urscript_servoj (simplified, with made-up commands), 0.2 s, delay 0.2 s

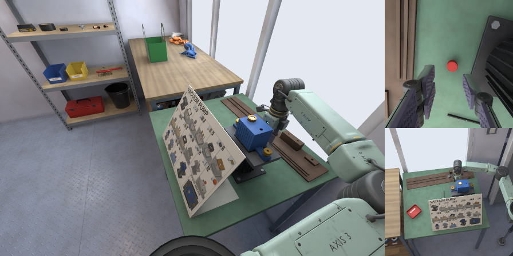R joints 74 94 -86 83 -86 95 -24, 716 -316 83, 0 0 -100, -54 84 0, 38. Torso joints 609. Base. Head 0 42. Camera 240 0 585, 74 0 -67, 0 -100 0
servoj([1.2961, 1.6441, -1.4943, 1.4414, -1.5042, 1.6576, -0.4222])
rq_move(174)
set_torso([0.609])
set_base([0.000, 0.000, 0.0000])
set_head([0.0007, 0.7336])

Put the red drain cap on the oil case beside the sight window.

servoj([1.3112, 1.6157, -1.5191, 1.4826, -1.5272, 1.6284, -0.4298])
